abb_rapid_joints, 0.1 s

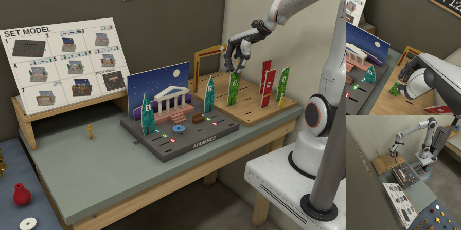R joints 23 -1 117 27 48 -64, 572 -85 1001, -2 19 -98, 99 11 0, 20, tips 21 45 177, 33 87 178, 9 87 178, -14 57 94, -30 56 84. Torso joints 456. Base. Camera -344 761 1436, 76 -44 -48, -50 -86 1
MoveAbsJ [23.4,-0.5,116.7,27.4,48.3,-64.1], vmax, fine, tool0;
g_MoveTo 20.5;
Set_thumb [21.3,45.4,176.7];
Set_index [33.3,86.9,178.4];
Set_middle [8.6,87.4,177.7];
Set_ring [-13.9,57.5,93.5];
Set_little [-30.4,55.6,84.3];
Set_torso [456.0];
Set_base [0.0,0.0,0.0];

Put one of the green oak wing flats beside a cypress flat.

MoveAbsJ [23.6,0.4,117.9,29.7,46.5,-65.8], vmax, fine, tool0;
Set_index [33.3,87.0,178.4];
Set_middle [8.6,87.6,177.7];
Set_ring [-14.0,57.5,93.1];
Set_little [-30.1,55.6,84.2];
Set_base [0.1,-0.1,0.0];
